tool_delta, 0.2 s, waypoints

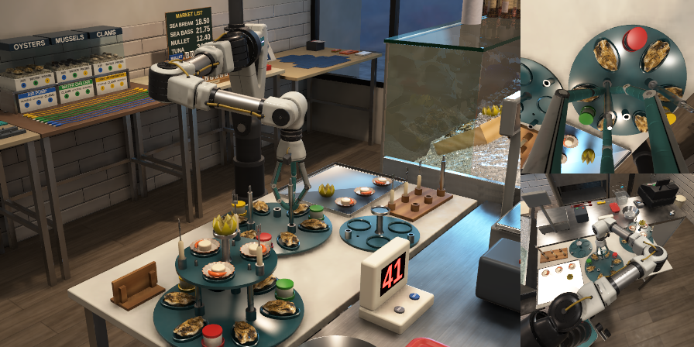R 72 720 1617, 0 100 0, -76 0 65, 8, tips 0 -10 198, 10 6 199, -10 6 199. Base. Camera 820, -1 36 93, 100 2 0

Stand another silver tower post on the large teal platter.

R500500503500500500492t500512495i483489492m518490492 B500500500
